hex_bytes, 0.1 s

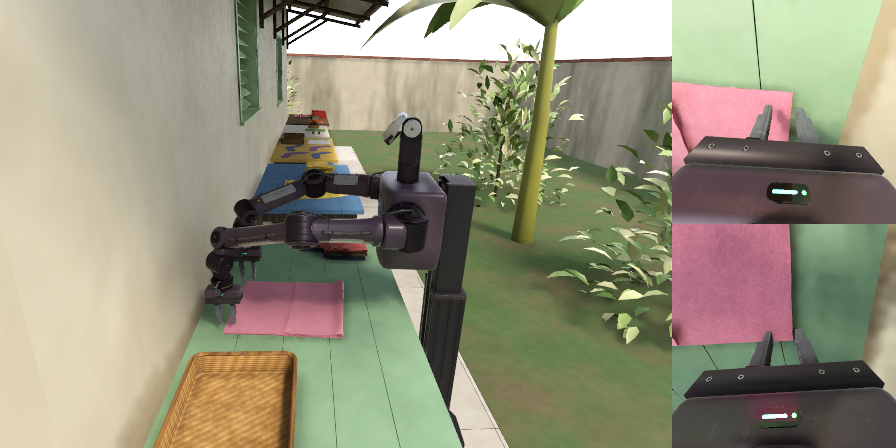R -325 784 1490, 4 100 0, -100 4 2, 32. L -334 784 1177, 5 100 0, -100 5 2, 33. Base. Camera 1625, 1 35 94, 100 -3 0

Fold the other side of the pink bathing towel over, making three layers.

804806855800800800B5D7FE802851800800800B2B800800800
